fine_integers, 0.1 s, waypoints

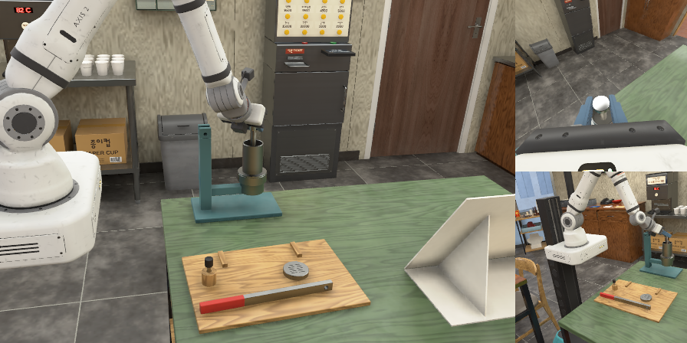R 558 267 1045, 46 67 -58, 83 -56 0, 29. Base. Camera 279 -923 1465, 22 88 -41, 97 -23 3
55764,26724,104531,-21764,-11596,-11261,2885,0,0,0

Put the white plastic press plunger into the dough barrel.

55750,26657,102230,-21762,-11597,-11259,0,20,0,-1
